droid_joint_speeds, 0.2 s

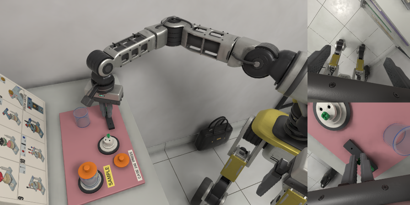R joints 14 88 -17 83 88 -87 -35, 357 -570 63, 1 0 -100, 48 -87 0, 9. L joints 110 8 -84 84 -71 100 -101, 402 -27 251, 0 0 -100, 0 -100 0, 110. Torso joints 404. Base. Camera 666 -169 620, -59 -39 -71, -61 79 7

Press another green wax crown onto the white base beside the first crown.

[0.91, -0.69, 0.07, 0.13, -0.71, -0.96, 0.30, 1.00, 0.00, 0.01, 0.00, 0.01, 0.00, 0.00, 0.00, 0.00, 0.000, 0.000, 0.000, 0.00]
